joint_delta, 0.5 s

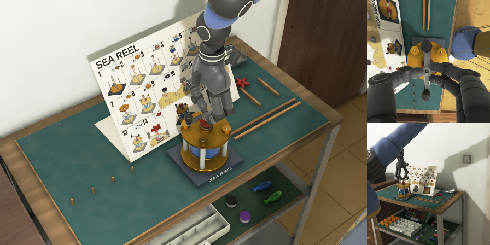R joints 129 23 -121 123 -59 22 15, 616 -48 192, 0 0 -100, -99 16 0, 11, tips 0 -23 160, 15 10 161, -15 11 161. Torso joints 674. Base. Camera 54 594 1039, 49 -49 -72, -70 -72 1

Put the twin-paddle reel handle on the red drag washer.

R490499496501503487501489t500510495i500492496m500492496 B500500500
